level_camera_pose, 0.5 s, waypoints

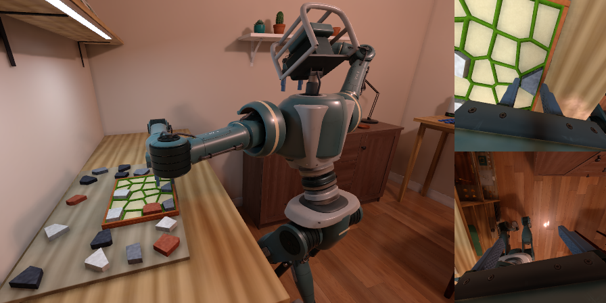R 332 102 1180, 0 100 0, 85 0 53, 110. L -237 401 740, 1 100 0, 95 0 30, 42. Base. Camera 462, 0 36 93, 100 1 0
R583526545500600500585500553110 L441600435501600500595500530042 B500500500

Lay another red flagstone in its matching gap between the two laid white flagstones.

L424597480500600499600500506060
